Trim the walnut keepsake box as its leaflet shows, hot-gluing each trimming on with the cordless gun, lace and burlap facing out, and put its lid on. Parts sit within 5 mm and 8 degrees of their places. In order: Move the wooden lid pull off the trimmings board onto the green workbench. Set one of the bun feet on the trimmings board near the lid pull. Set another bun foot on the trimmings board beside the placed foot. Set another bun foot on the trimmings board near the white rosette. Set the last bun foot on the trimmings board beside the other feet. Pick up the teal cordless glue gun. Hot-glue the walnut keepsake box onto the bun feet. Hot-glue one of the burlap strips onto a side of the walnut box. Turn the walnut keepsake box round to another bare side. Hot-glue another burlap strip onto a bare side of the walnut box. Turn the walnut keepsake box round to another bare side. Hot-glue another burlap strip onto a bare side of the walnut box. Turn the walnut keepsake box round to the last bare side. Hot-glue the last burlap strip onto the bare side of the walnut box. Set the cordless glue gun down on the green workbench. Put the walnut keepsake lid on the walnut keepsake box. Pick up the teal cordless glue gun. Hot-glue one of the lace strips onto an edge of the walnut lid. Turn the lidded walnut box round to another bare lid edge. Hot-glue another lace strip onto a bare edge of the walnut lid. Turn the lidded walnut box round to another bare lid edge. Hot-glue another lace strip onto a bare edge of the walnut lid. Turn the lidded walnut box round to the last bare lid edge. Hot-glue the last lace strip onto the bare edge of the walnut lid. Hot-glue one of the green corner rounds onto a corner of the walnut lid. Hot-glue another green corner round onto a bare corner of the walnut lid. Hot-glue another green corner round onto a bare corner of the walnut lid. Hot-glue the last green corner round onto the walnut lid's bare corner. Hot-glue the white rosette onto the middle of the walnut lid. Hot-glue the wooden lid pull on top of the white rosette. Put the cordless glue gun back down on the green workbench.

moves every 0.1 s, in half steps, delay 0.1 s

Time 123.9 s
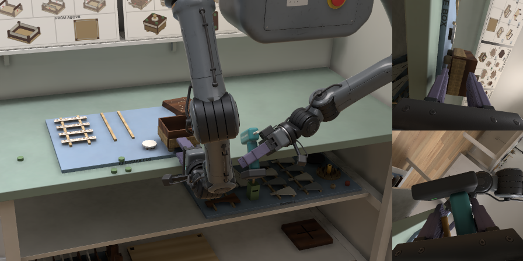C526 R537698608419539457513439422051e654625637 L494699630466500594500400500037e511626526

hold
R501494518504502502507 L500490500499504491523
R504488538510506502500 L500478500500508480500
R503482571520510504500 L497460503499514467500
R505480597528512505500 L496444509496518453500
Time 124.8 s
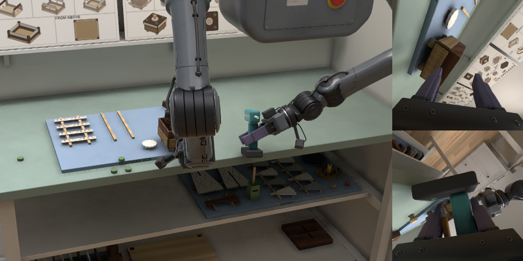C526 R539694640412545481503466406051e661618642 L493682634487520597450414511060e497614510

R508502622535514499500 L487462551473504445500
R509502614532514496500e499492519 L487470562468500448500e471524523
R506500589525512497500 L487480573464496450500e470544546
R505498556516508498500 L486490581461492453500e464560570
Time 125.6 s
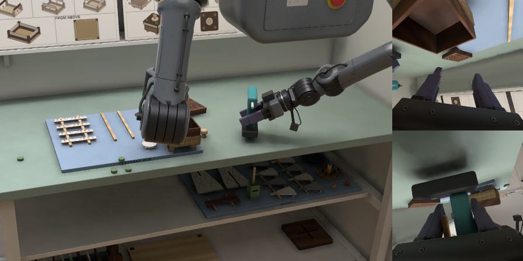C526 R541694670413548507490495401051e660617646 L487674667509566575405482527060e485635540

L490526608460464477500
L493528610465460481500
L501530607469456485500
L504532606473452491500
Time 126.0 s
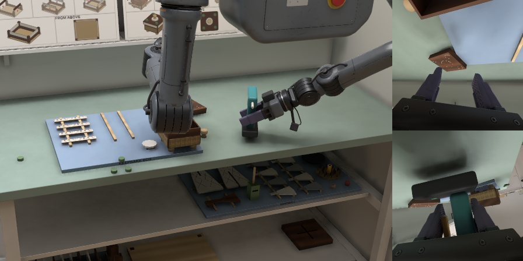C526 R541694670412548507490495401051e660617646 L485680691504583555400504501060e488641575

L506536606478448495500
L507536603485444500500
L512536596493444506500
L511534587501446509500
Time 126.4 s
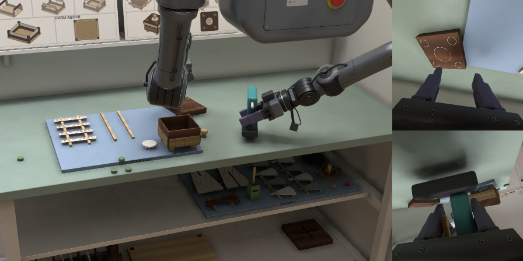C526 R541694670412548507490495401051e660617646 L487688714487591540408504461060e484634605

L509524562502458510500
L506514537503474508500
L500508515503488503500
hold
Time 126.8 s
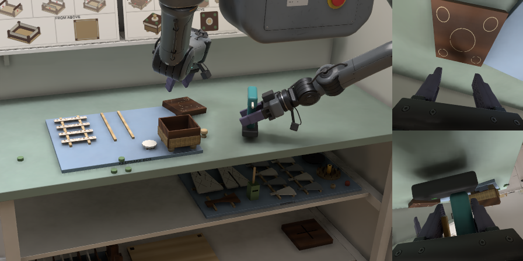C526 R541694670412548506490495401051e660617646 L489692726471589536422500438060e489626620

L500502500
hold
R502500501 L499500502
R502506501 L492504510
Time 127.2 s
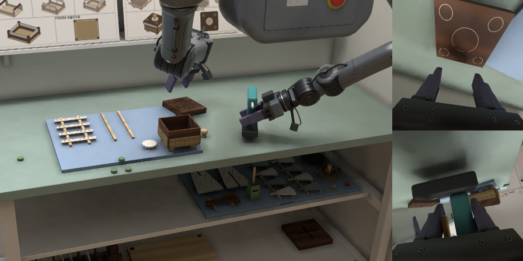C526 R541694670412548506490495401051e660617646 L489692726471589536422500437060e489626620

R500512500 L483512519
R500518500 L476522527502500501500
R502522501503500499500 L472532530502498501500
R502518501 L483540521
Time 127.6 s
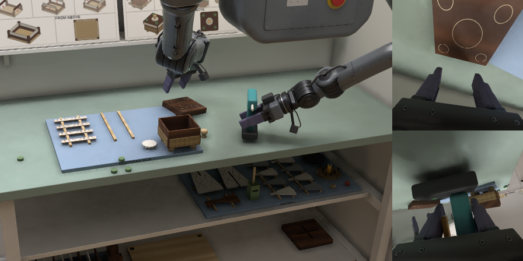C526 R541698670412548507490495401051e659618645 L484696731471588537422500437060e490622626

R499512502500500500519 L496540509500500500500
R500506500 L504534495
L510522487500502500500
L521510476500504500500
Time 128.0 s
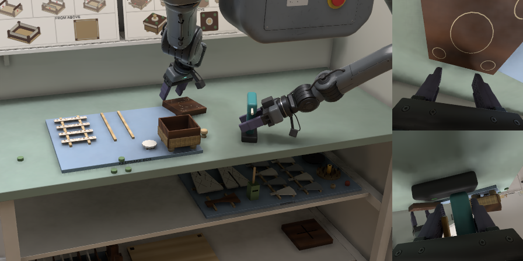C526 R541699670412548507490496401057e658619645 L484704732471588536422500437060e493619629

L529502467500508500500
L537502459500510500500
L541506454500512500500
L542510452498514499500e486532451
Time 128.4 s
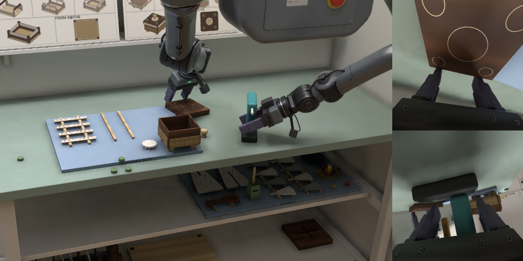C526 R541700670412548507490496401070e658619645 L490704725473588539419500442060e492628618

L538512455498512499500
L534514460500512500500
L531516461500510500500
L520510472500508500500
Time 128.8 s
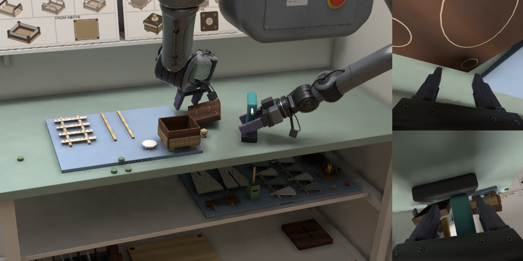C526 R541700670413548507490496401070e658619645 L498707716477588540413500450060e490633609

L510502487
L504500495
hold
R500500500
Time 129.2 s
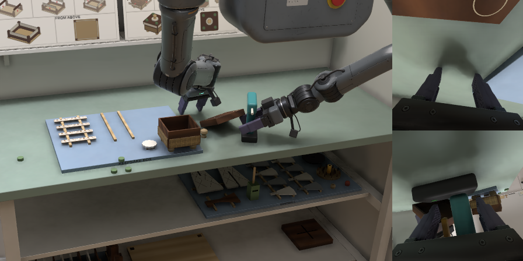C526 R541700670413548507490496401070e658619645 L501708713478588541412500452060e489633607

hold
R502498501 L499498502
R509494499 L498496506
R522488498 L496492509
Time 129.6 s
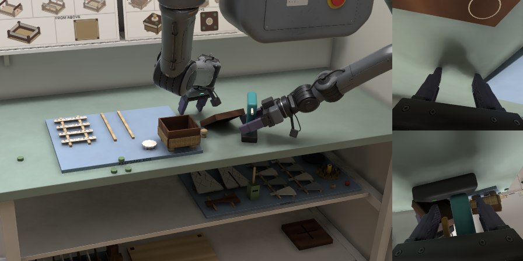C526 R542699670413548507490496401070e659618645 L500707713478588541412500452060e489633608

R543478496 L495480511
R559468494 L496468509
R566464493 L498468506
R565464495 L499476502
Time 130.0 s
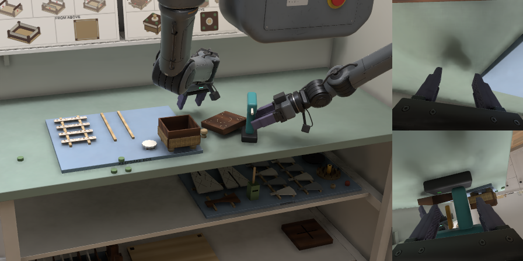C526 R553693669413548507490496401070e668610644 L500702715478588541412500452060e488633608

R554472496 L500488500
R536480496
R517488496
R504496500
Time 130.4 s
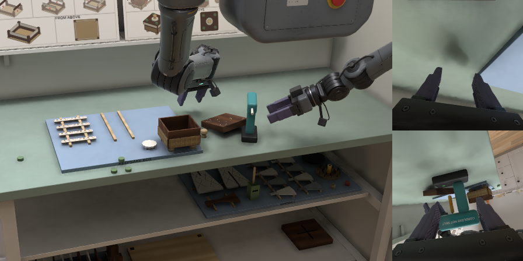C526 R562688668413548507490496401070e675602643 L500700715478588541412500452060e488633608

hold
hold
L500498500
R500490500e501488503 L500490500e496490498
R500474500e501472503 L500474500e498474499
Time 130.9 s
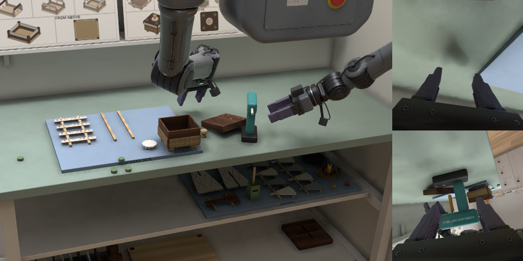C526 R562687668412548507490496401070e675601643 L500699715478588541412500452060e488632608

R499464502e499462502 L499464502e501462498
R500464500e498462499 L500464500e501462498
R500474500e500472500 L501474498e501472498
R500488500 Le500488500
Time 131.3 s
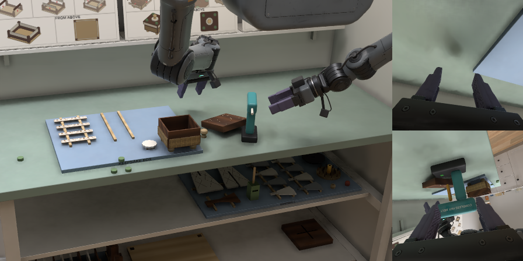C526 R562680669413548507490496401070e675594644 L499692715478588541412500452060e488625608

hold
hold
hold
hold
L496490488497504507490
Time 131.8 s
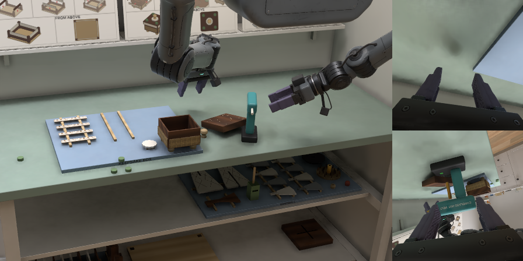C526 R562680669413548507490496401070e675593644 L500692715478588541412500452060e488625608

R500500500503502499480 L494478474491510516500
R496492500507502494500 L492464456483518525500
R490482504515504489500 L491454438474526532500
R482468512530508480500 L489456433468534530500
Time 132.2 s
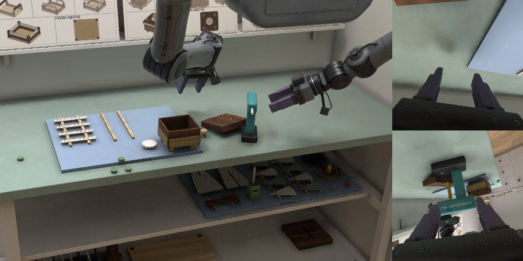C526 R561678669414550510489500401070e675592643 L498686707469588536409483462050e478624607

R472458514538510470500 L489462437462540523500
R464456520541512463500 L490474446460546514500
R460458529542512457500 L492484456460548507500
R454468533535512452500 L492496462463550500500
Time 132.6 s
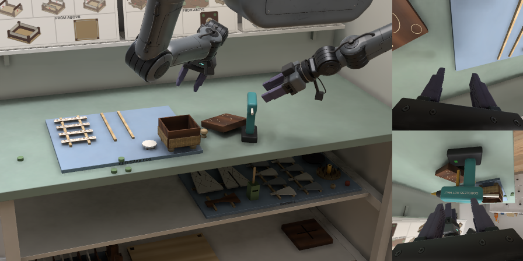C526 R555669673429563532485532406050e673597643 L496678695465591522407464500050e473624603

R449480539529514447500 L494504472466552494500
R445496549519512443500 L492514477468552489500
R440512551508506440500 L492522484471552486500
R439528557496500442500 L492532488476552486500
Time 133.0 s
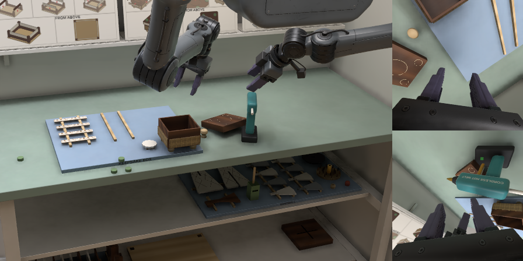C526 R543667682461578550496553415050e650615646 L495680688477597509414475545050e481628597

R444540561487496447500 L490536492480550485500
R454558559476490453500 L488546493484550482500
R461570557467484460500 L488554497488550482500
R471578555458476470500 L489550500493542486500
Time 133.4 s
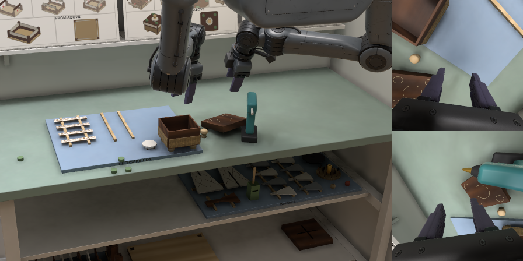C526 R532677695492592537520538410050e615629639 L493689686492600501437494577050e489629597

R480582552455470479500 L492536503496530490500
R489572541460470488500 L497520503499516493500
R495554528470476494500 L499508502501506498500
R498534514481486499500
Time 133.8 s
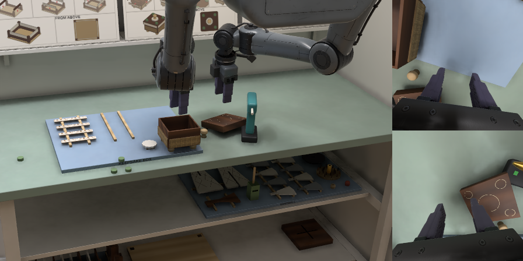C526 R528693705501600506543505410050e591626643 L491696687499600499453500588050e489629599

hold
hold
R502500501
hold
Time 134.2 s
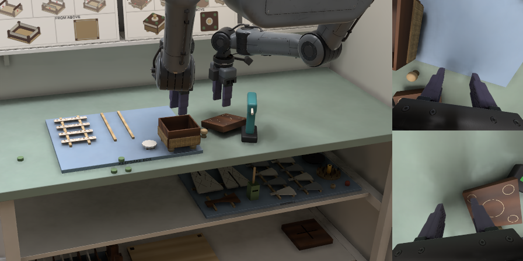C526 R527696706501600501547500412050e589625644 L491696687498600500453500588050e489629599

R509500499499496497500 L509500495498498499500
R522502498493492495500 L519500486495496496500
R543506496484486491500 L541502474490490494500
R560506492479478487500 L560504460486486492500
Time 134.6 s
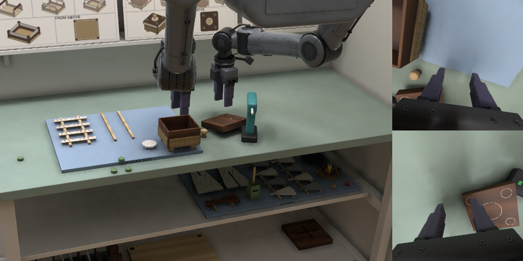C526 R531697706504600497551495414050e589624645 L494697685501600497451503587050e493629598

R560506486481480488500 L573504455485484489500
R547510481487486490500 L575506451483484489500
R527508483492492494500 L560504460486486492500
R511504489 L539500475491492496500
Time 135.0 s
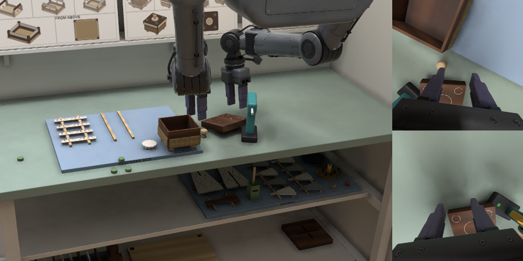C526 R542698703513598486561481423050e590625644 L510698675509599486441517579050e502630594

L521500487494496498500
hold
hold
hold
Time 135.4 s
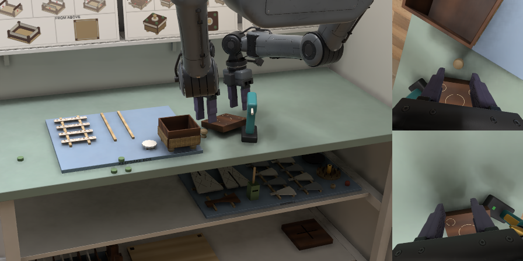C526 R543699702514598485561480423050e590625644 L514698672511598483439520577050e504630593

R499506497 L502506501
R498514495503500499500 L504514500501500498500
R499524493 L505526498
R499530491 L506532496
R500528494 L503528497502500501500
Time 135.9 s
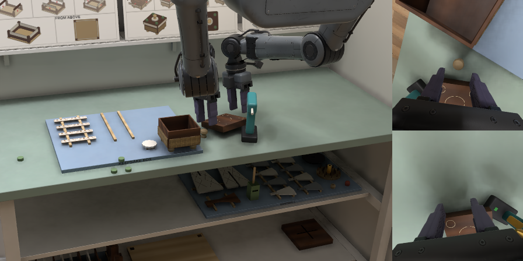C526 R542703701514598486561480423050e591625645 L515702672512598483439521577050e503630594

R501520498 L503520499
R501510498 L503510499
R497502497 L503502503
R493500495 L507500505
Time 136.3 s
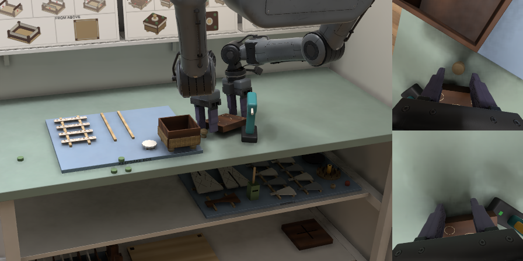C526 R542706700514598486561480423050e591625645 L515705672511598484439520577050e502630594

R492500494 L508500506
R490500492 L510500506
R490500492 L510500508
R493500495 L507500505
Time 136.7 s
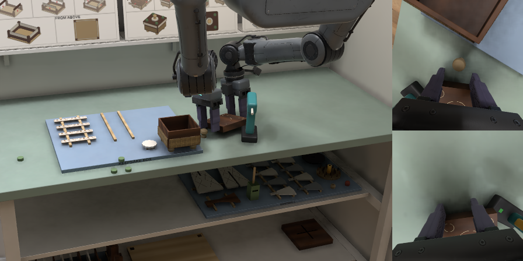C526 R541706698514598486561480423050e590625645 L517705673511598484439520577050e503629596

R492500494 L508498508
hold
hold
hold
